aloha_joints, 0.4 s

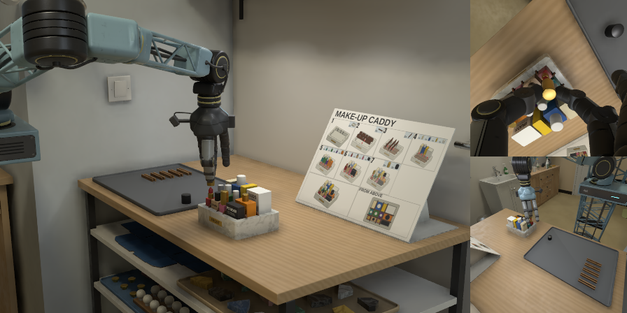R joints 85 73 83 116 -75 73 -27, 570 -276 140, 4 7 -100, 57 82 8, 13, tips 0 -19 175, 30 96 175, 0 18 178, -30 97 175. Torso joints 531. Camera -156 -1680 544, 48 85 -22, 87 -50 -1
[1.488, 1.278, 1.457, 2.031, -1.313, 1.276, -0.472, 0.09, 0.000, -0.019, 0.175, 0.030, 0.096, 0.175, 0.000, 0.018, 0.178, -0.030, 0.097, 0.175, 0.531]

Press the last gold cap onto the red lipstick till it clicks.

[1.493, 1.279, 1.449, 2.040, -1.328, 1.263, -0.468, 0.00, 0.000, -0.001, 0.167, 0.030, 0.095, 0.177, 0.000, -0.011, 0.164, -0.030, 0.095, 0.176, 0.531]
